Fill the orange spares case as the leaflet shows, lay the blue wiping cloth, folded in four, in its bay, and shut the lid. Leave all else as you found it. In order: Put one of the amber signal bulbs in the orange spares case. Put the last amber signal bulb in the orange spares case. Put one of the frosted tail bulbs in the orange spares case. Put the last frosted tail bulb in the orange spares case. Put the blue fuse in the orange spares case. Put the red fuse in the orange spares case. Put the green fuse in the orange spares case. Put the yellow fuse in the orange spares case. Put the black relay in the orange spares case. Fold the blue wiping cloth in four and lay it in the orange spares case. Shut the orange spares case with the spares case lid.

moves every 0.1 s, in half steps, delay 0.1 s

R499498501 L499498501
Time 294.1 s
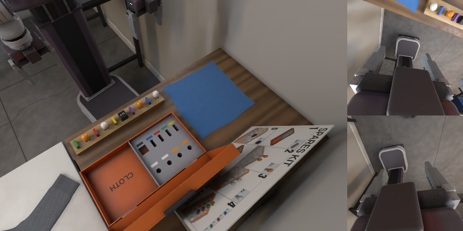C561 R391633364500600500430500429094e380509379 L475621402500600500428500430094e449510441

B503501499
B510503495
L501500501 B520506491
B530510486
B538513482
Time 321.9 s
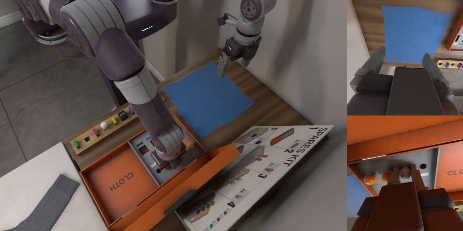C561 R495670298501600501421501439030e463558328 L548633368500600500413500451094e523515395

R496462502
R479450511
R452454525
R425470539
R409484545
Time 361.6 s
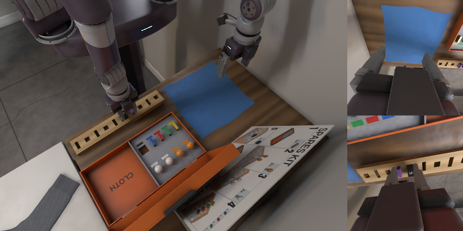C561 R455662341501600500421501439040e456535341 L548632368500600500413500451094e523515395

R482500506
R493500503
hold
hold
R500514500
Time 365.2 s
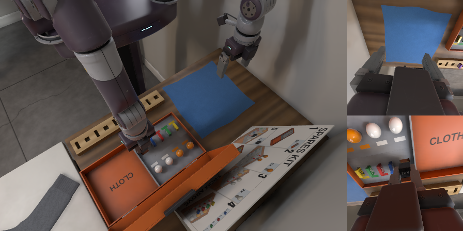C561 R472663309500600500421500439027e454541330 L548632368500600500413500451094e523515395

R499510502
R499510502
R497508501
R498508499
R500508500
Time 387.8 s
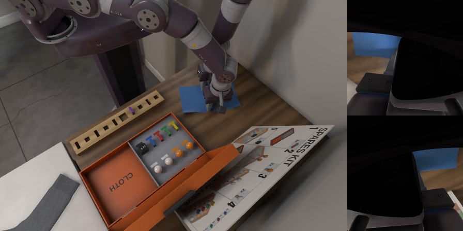C561 R538677355500600501599500516030e486575366 L534677381500600500401500483030e535549380

R496506500500500500495 L497504501500500500495
L497504501500500500495
R497506501500500500495 L497504501500500500495
L497504501500500500495
R497506501500500500495 L499504502500500500495
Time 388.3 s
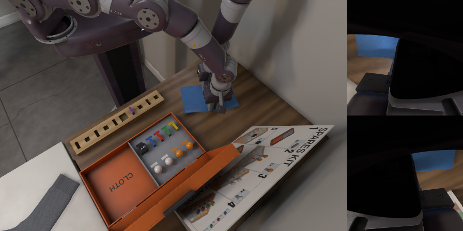C561 R538676355500600500599500516017e486575366 L533677381500600500401500483018e535549380

L499504502500500500495
R497506501500500500496 L497504501500500500496
L496504502500500500496
hold
L496506502
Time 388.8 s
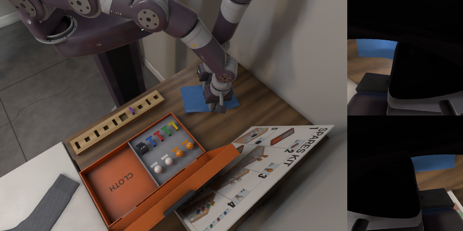C561 R538676355499600500599501516011e486575366 L534677381500600500401500483011e535549380

R496506500501500498497
L496506502500500500497
R497508501500500500500 L496506502500500500497
L496506502500500500497
R495508501500500500497
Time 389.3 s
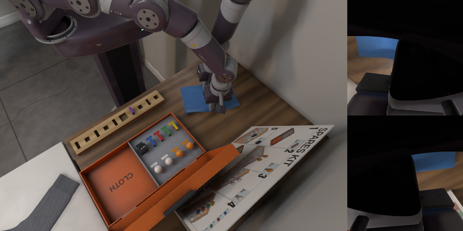C561 R538676355500600500599500516009e486575366 L534677381501600499401500483011e535549380

hold
R496508500
hold
R494496499500500500497 L495494504
R491478499 L493476503501502503500
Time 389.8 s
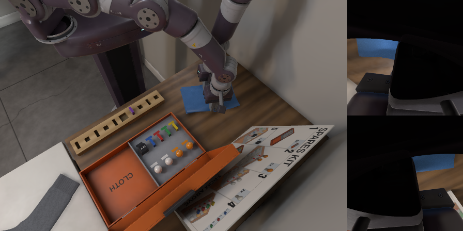C561 R538676355500600501599500516003e486575366 L534676381501600499401501483010e535549380

R489450498498502499500 L492450502501502503497
R488424500 L490426501500502500500
R484412500500504500500 L487414502500504500497
R480410497499506502505 L487412499500506500500
R480422495499508502500 L488426497503508499500
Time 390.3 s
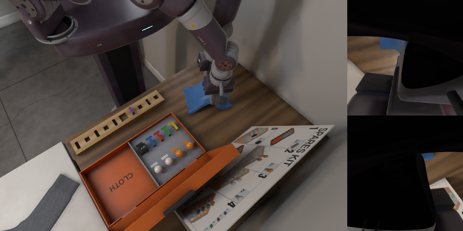C561 R536660355501600500599499514003e484560366 L532660381500600499401499486003e530535384

R481448493501508503500e491472499 L489452495502508501505e486456501
R484466492502508501500 L490468494502508501500
R485472491500506500500 L492474493500508500500
R483474494500506500500 L491476495500508500500
R483472494500508500500 L489474495500506500500
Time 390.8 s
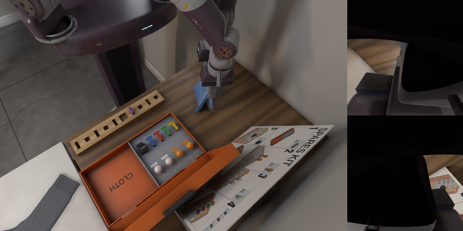C561 R532648353500600500600500507003e479548366 L530648379500600499400500493003e525522386

R477466491500512500500 L484468492502510501500
R459452480500522500500 L475454480502522501500
R439442465500530500500 L465446465499532502500e444462522
R427446455500534500500e455432477 L455448454499536502500e464480518
R422456450500536500500 L453456446500536500500e444478508
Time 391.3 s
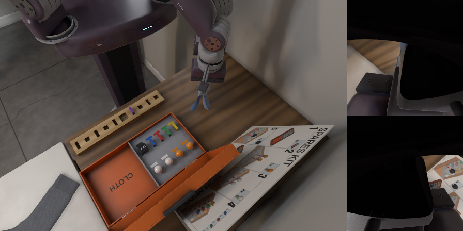C561 R521637347501600500599499488003e472536364 L525637373500600500401500512003e516513388

R423468439498536499500 L452468433500536496500e448490494
R418482431498534499500 L448480424499534495500e449502483
R421490426498530496500 L445490417498532496500e458508470
R419498425496530495500 L444498415496530495500e461514464
R420498423494530494500 L444498415494530494500e461518464
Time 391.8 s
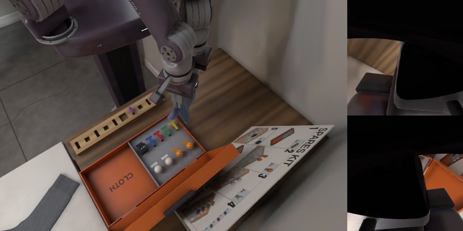C561 R501631330505600499591495458003e458523356 L511631354504600499409504542003e502511386

R421498426494530494500 L443498414494530494500e461520464
R421498426493530496500 L443498414496530495500e459524463
R419500425493528496500 L442498411494528494500e464528464
R423500423493526496500 L443500409492526493500e464532464
R427498423491522495500 L445500410491524492500
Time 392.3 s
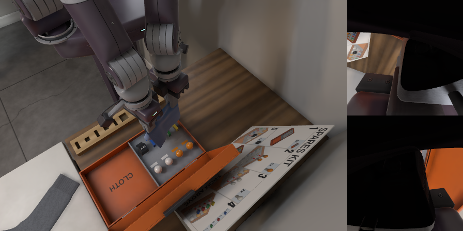C561 R479631310510599493576488436003e445519347 L496631330509599493424511564003e492517377

R432500423490518494500 L445500413491520492500
R436500424488516493500 L449500415490516489500
R440500421486514492500 L449500415488512488500
R443500421486510492500 L450500416487508490500
R443500421486508492500e464512464 L450500416486508489500
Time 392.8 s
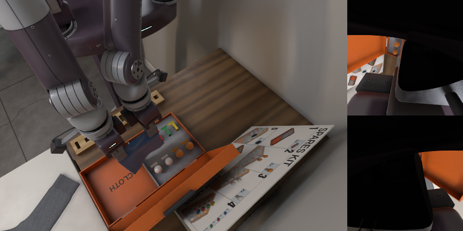C561 R462632289516597482564476427003e434520338 L481632307516597484436523573003e481527368

R446500423485508493500e464512466 L453502420486508489500
R453500431485506493500e468516469 L459500428487506490500
R461500446487506494500 L467500443490504494500
R472496462491504495500 L478500459491504495500
R481496477495504497500 L487500476493504496500
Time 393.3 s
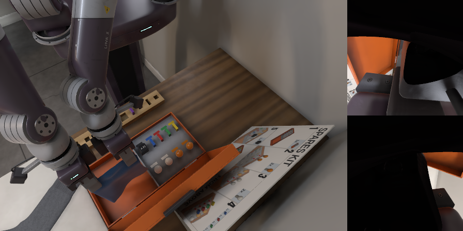C561 R449632271522593472558464427003e425524330 L469632287522594473442534574003e473540361

R492498490 L495498490
hold
hold
hold
hold
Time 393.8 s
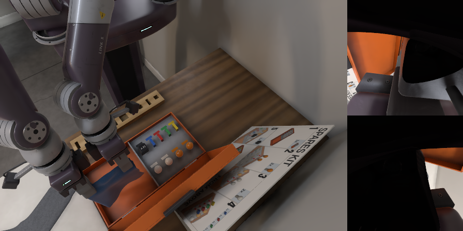C561 R448632269522593470556463426003e423525329 L468632285522593471444537574003e471543360

hold
hold
hold
hold
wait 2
R507514500 L509516501
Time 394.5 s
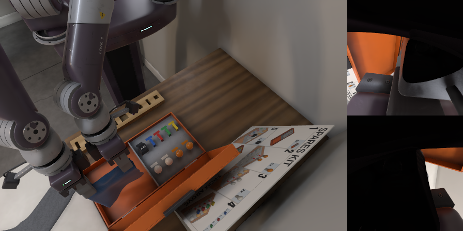C561 R448632269522593470556463426003e423525329 L468632285522593471444537574003e471543360

R512534496499498502500 L515534498501498498500
R518546490 L521548492
R521548485 L523550486
R525544478 L526546481
R525536478 L527540479500498500500
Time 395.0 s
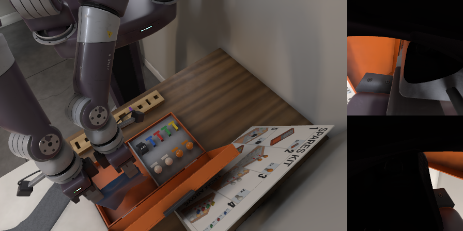C561 R451641266522593471557463427003e426532324 L471641282523593471443536574003e472550356

R510536495501500503500 L514540497503498502500
R493540515504500505500 L494544517504500505500
R480540530508500507500 L480544532506500506500
R472540539508500507500 L474542538509500505500
R471540541508500507500 L473542540510500506500
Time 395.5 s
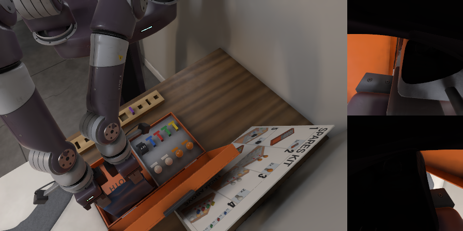C561 R451653266520595474559468426003e428541319 L471653282520595474442532574003e473559354

R472540539509500508500 L475542541509500508500
R472540542509500508500 L475542541509500508500
R472540542508500510500 L473542540510500506500
R471540541508500510500 L472540542512500507500
R471540541509500508500 L472540542511500509500
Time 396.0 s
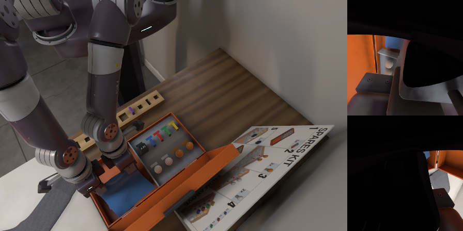C561 R444664275514597482560477424003e427546317 L464664291514597482440523577003e470563354

R474536538509502508500 L474538538511500509500
R476534535511500509500 L475536537511500509500
R481526531513500513500 L481528531514500511500
R484518526516500512513 L485520524515500514513
R489514519514500508500 L493510515513500510500
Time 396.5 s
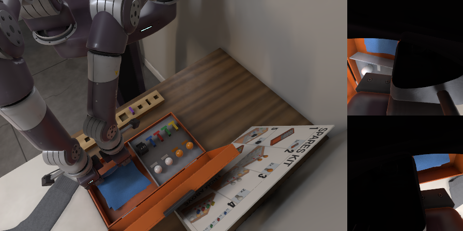C561 R437673284506599491562490422004e427550313 L457673300507600493439510578003e468568353

hold
hold
L500498504
hold
hold
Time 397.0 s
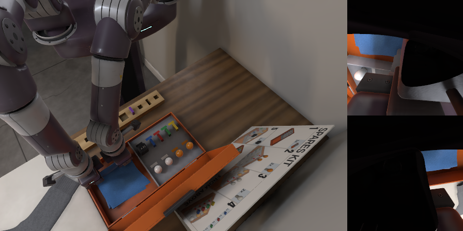C561 R436675286502600497562496421016e428552312 L456675302502600498438503579016e469570353

hold
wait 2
R502496504 L504498505
R504496505 L505498508
hold
L501498503
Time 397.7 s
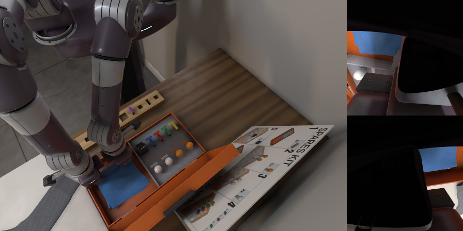C561 R436675286502600497562497421016e428552312 L456675302502600499438503579016e469570353

hold
L501496503
R497484505 L499484506
R494466510 L494468510497500501500
R494450510 L495450511495500497500
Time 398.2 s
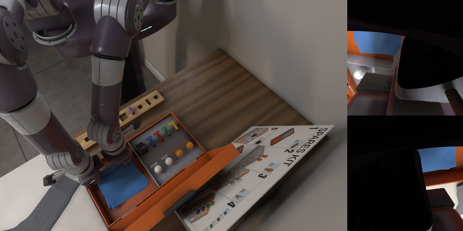C561 R436674286502600497562497421016e428551312 L456674303502600498438503579016e469568353

R497438510 L500436512491500492500
R499434506 L517438522492500493500
R501434503 L540448538496500495500
R504438500501512498500 L562462552
R508444498501526494500 L574476564502500501500
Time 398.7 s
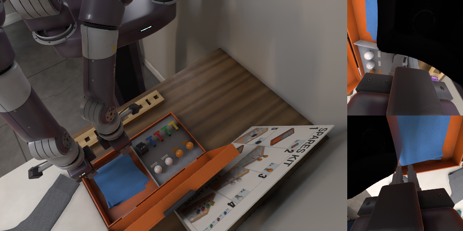C561 R435658287503600497562496421016e426537318 L459660307506599492439510578016e469550357

R509448494501534491500 L581484568503500502500
R510448492501536491500 L581486568503500502500
R512450491501536491500 L579486569503500502500
R517452492500536488500 L581484570506500501500
R525454494500534488500 L581484570506500501500
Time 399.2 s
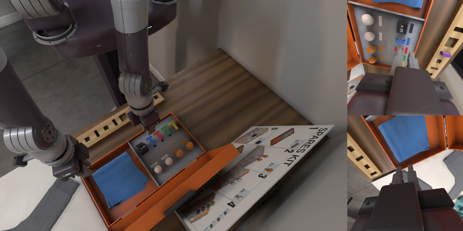C561 R437644285508600495536493407016e423527324 L480655324504600493439508579016e482536362

R532454494501534491540 L579486569503500502500
R545456492501536491540 L579486569503500502500
R555458491499536490540 L582486569504500500540
R562460491500534488540 L582486569506500501540
R565462493500534488538 L579486569505500503540
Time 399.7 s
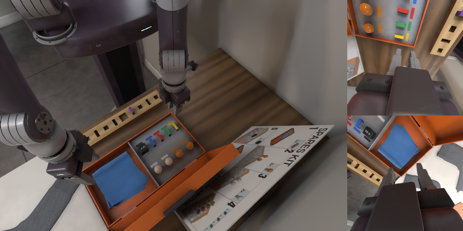C561 R447632282515598491502490400056e425521329 L502651341502600496439504579037e498527368

R565464493500536488500 L574486564503500502538
R565464493500536488500 L564488556
R564464495499534490500 L550490545503500499500
R564464492499534490500 L537492532
R564462492500536488500 L521496520
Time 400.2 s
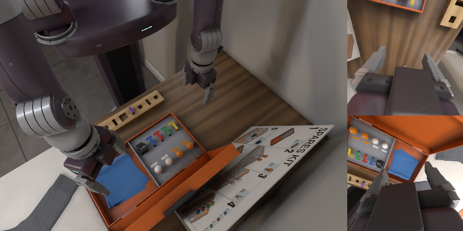C561 R465623280520597484469491405094e431519334 L520647356500600498439501579094e512523376

R564464492500536488500 L506498509502498501500
R564464492500534488500
R562464494500534488500 L500500500
R561462492500536488500
R561464492499534490500
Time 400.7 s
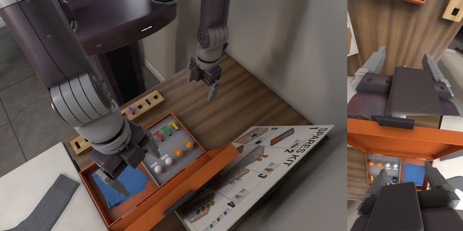C561 R482614276523595477439496421094e438518337 L522647358499600500438500579094e514522377

R554468493499530490500
R540476496500522493500
R523486497500512496500
hold
R499498502
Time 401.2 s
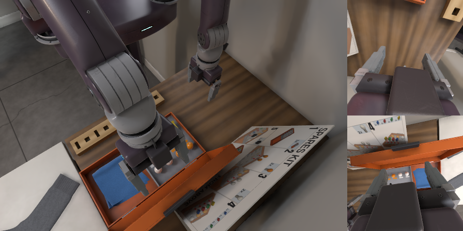C561 R494607274523593471422500438094e443520339 L523647358499600500438500579094e514522377

hold
hold
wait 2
R496498502 L497498501
hold
L497498501
